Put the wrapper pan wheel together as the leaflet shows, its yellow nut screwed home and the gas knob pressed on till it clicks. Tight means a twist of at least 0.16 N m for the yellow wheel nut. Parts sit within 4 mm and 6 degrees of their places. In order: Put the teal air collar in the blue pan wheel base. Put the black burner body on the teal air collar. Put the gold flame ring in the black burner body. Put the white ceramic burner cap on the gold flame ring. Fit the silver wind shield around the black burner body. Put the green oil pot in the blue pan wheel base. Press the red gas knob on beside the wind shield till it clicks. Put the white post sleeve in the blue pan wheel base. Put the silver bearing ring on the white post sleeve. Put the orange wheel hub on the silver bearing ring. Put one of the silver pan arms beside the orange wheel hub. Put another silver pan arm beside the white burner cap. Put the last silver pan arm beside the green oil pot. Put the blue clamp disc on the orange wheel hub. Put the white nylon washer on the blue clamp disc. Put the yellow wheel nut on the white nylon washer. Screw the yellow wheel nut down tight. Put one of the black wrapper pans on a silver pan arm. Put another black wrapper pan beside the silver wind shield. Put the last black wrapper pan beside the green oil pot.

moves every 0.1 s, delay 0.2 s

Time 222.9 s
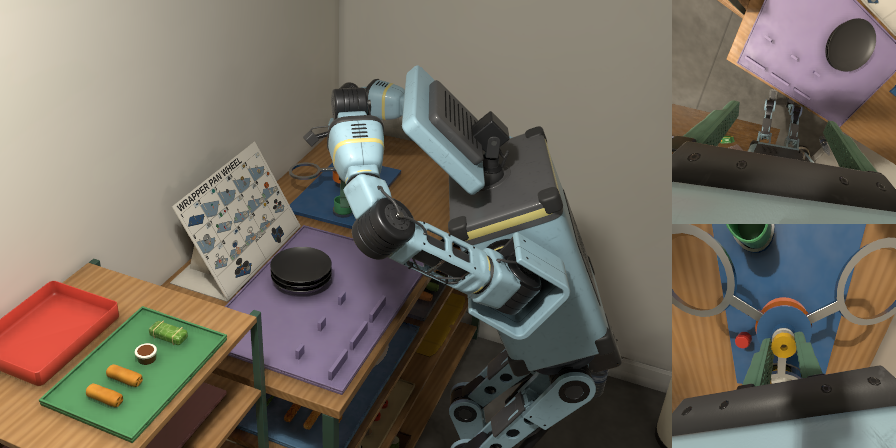C533 R506816835500600500403500524028e574759799 L504739648499600501509500600110e522721582

R500500500499552499500
R500500500500553499500e499497499
R500500500499553499500
R500500500499552499500
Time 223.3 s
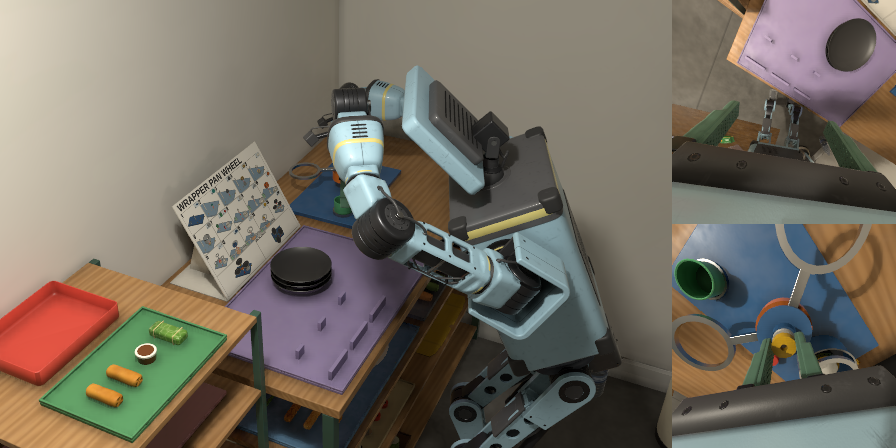C533 R506816835500600500448500586028e574760799 L504739648499600501509500600110e522721582

R500500500499552500500
R500500500499552500500
R500500500499552500500e499497500
R500500500499552500500
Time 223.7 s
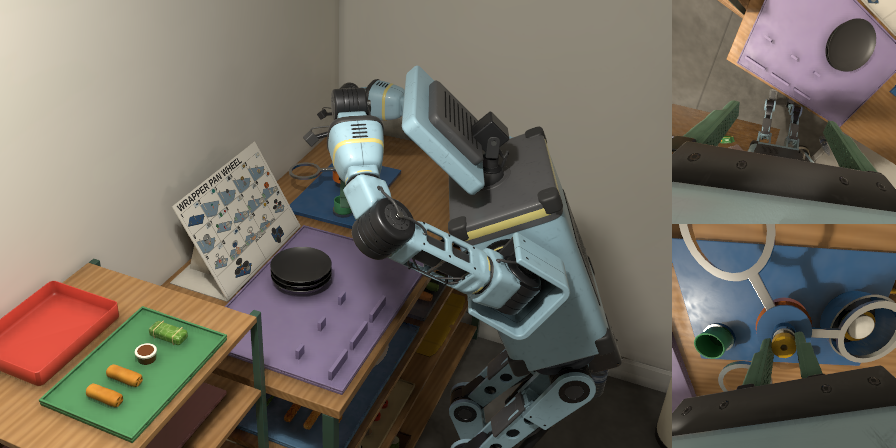C533 R506816835500600500524500597028e575760799 L504739648499600501509500600110e522721582

R500500500499552500500
R500500500499552500500
R500500500499552500500
R500500500499552500500e499498500
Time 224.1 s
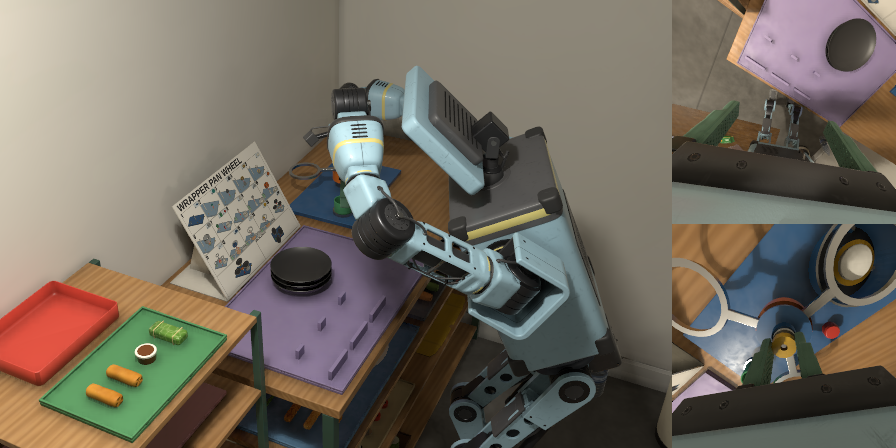C533 R506816835500600501586500552028e574759799 L504739648499600501509500600110e522721582

R500500500500552500500
R500500500500552500500
R500500500500552500500
R500500500500552500500e500497500
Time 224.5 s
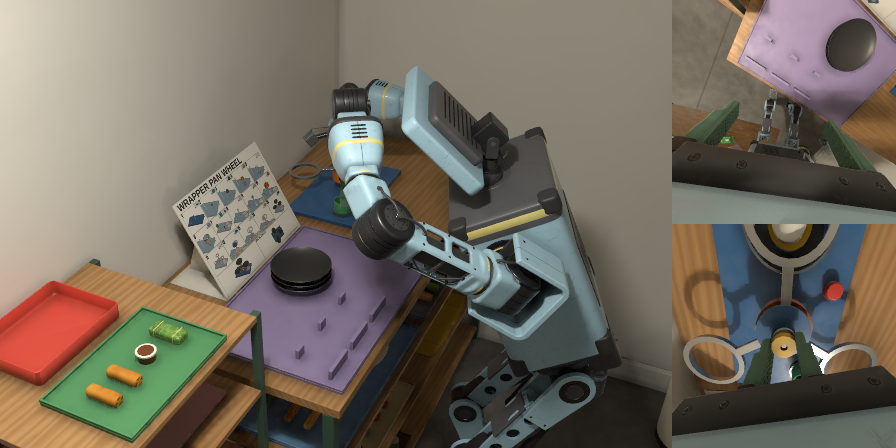C533 R506816835500600500597500476028e574759799 L504739648500600501509500600110e522721583

R500500500500552500500
R500500500500552500500
R500500500500552500500
R500500500499552500500e499498500
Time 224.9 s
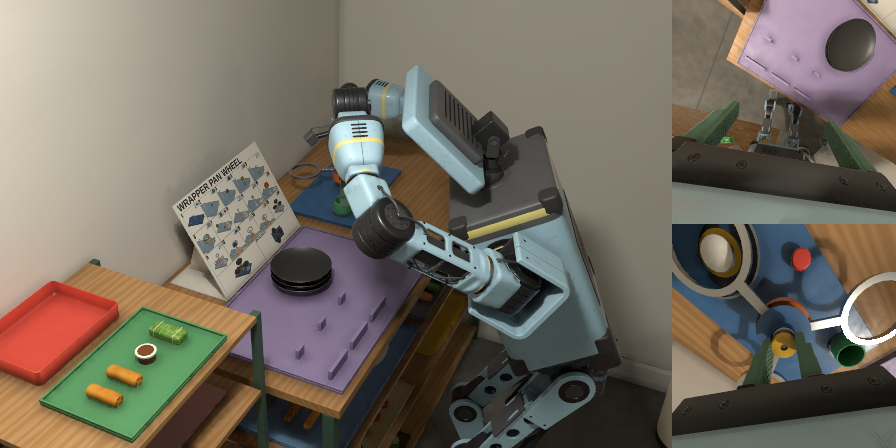C533 R506816835500600500552500415028e574759799 L504739648499600501509500600110e522720582

R500500500499544500500
R500500500500524500500
hold
hold
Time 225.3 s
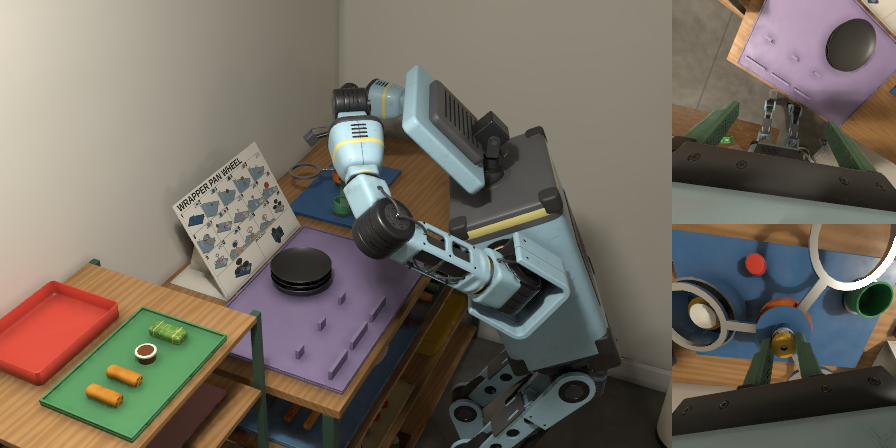C533 R506816835500600501487500401028e574758799 L504739648499600501509500600110e522721582

R500500500499500500510
hold
hold
R500500500500500500500
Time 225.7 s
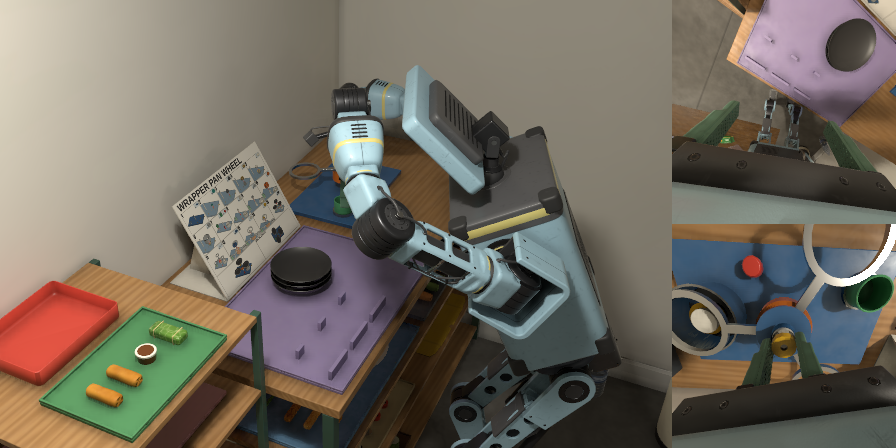C533 R506816835500600500484500401037e574758799 L504739648499600501509500600110e522721582

R500500500500499500500
R500500500500483500500
R500500500500462500500
R500500500500450500500
R500500500501448500500e501498500
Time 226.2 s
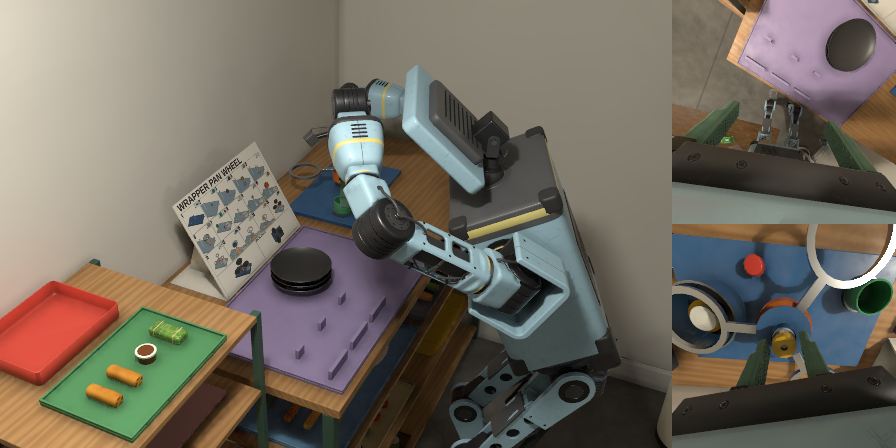C533 R506816835500600500488500401038e574759799 L504739648499600501509500600110e522721582

R500500500501448500500
R500500500500448500500
R501500500499448500500
R500500500500448501500
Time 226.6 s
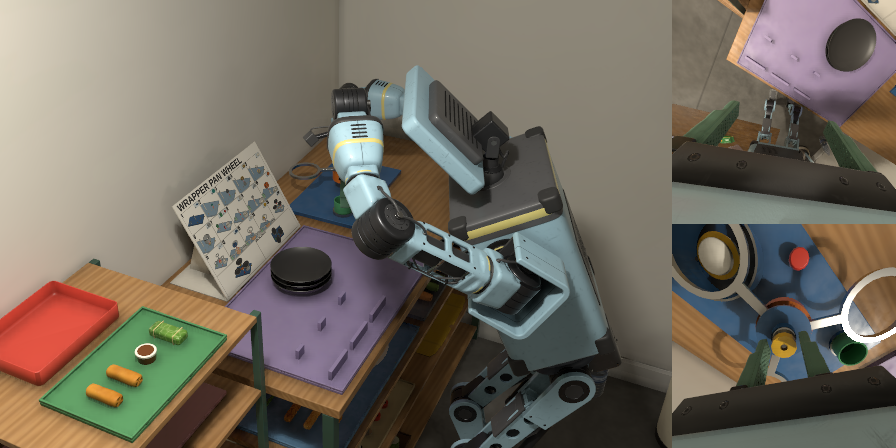C533 R506816835500600501565500424038e574759799 L504739648500600501509500600110e522721582

R500500500500448501500e502497500
R500500500500448500500
R500499500500448500500
R500501500500448500500
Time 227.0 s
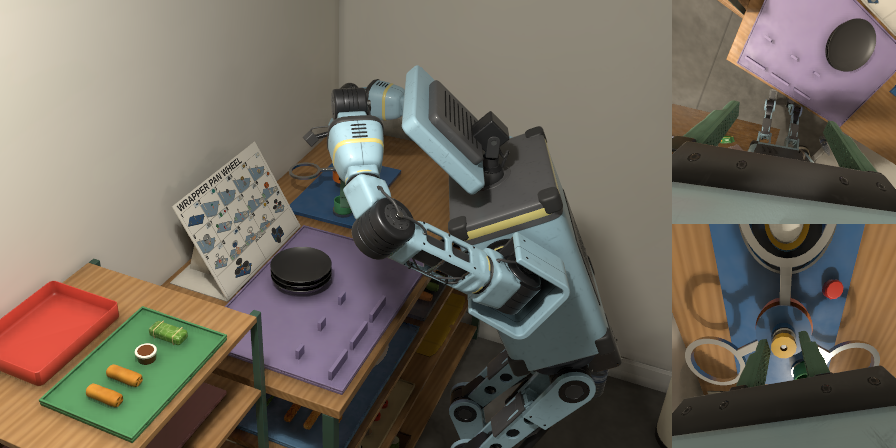C533 R506817835500600500600500493038e575759799 L504739648499600501509500600110e522721582

R500501500500448500500
R500500500500448500500
R500499500500448501500e502497500
R500500500500448501500
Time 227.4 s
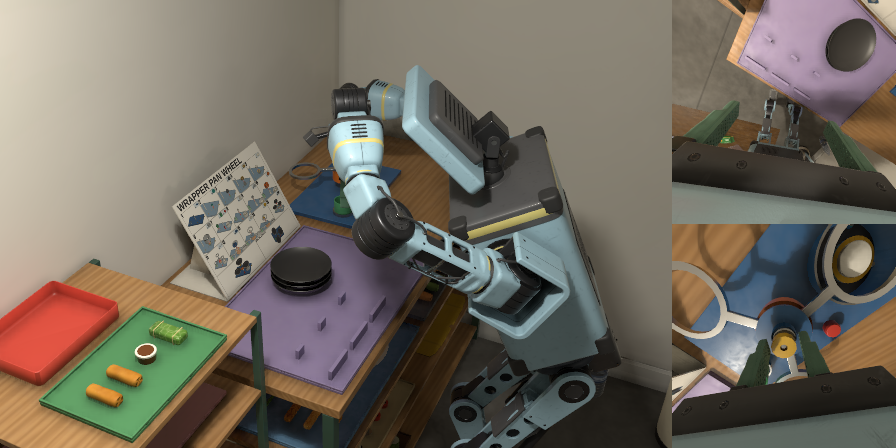C533 R506817835500600500576500565038e574760799 L504739648499600501509500600110e522721582

R500500500500448500500
R500500500501448500500
R500500500501448500500
R500500500500448500500
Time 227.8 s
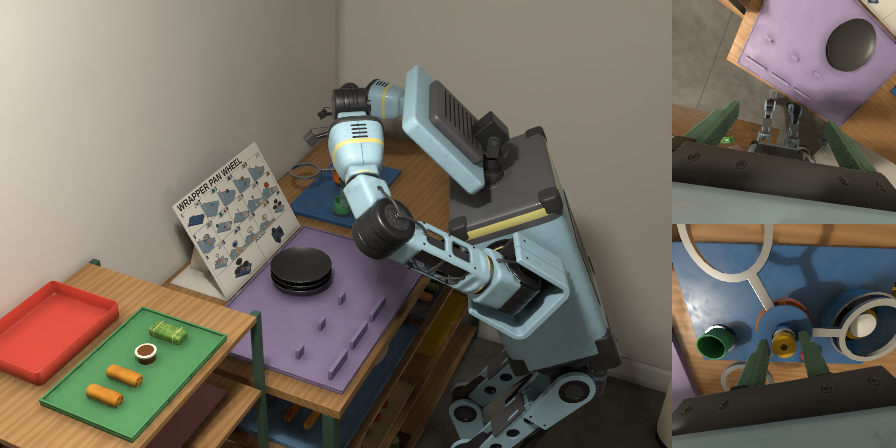C533 R506816835500600499517501599038e574759799 L504739648499600501509500600110e522721582

R500500500500448500500e499498500
R500500500500448501500
R500500500500448501500
R500500500500448500500
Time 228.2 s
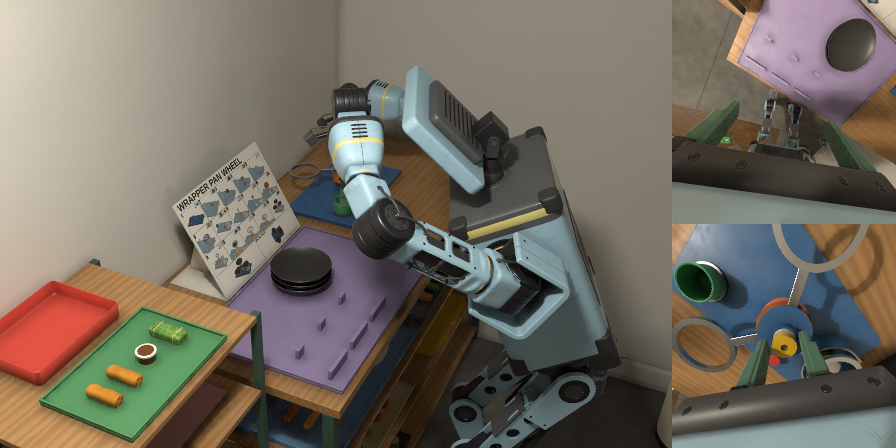C533 R506817835501600500435500576038e574760799 L504739648499600501509500600110e522721582

R500500500500448500500
R500500500500448500500e501498499
R500501501500448500500
R499500500500449501500
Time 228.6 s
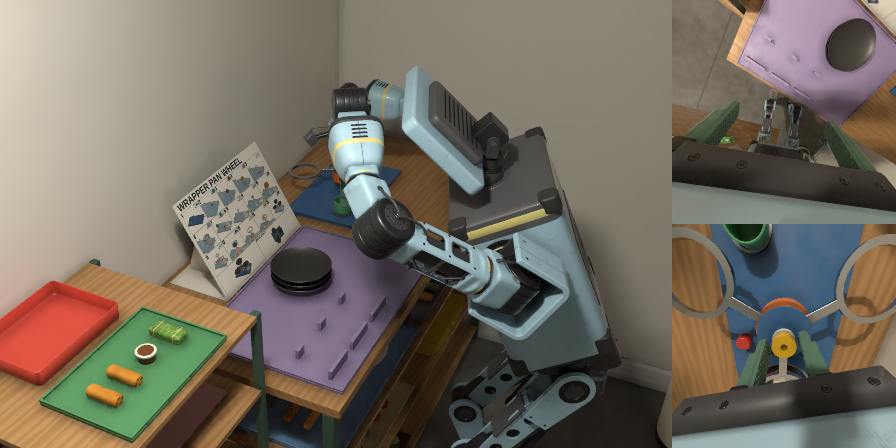C533 R506816835500600500400500508038e574760799 L504739648499600501509500600110e522721583

R500501500500465501500
hold
R500499500500498500500
hold
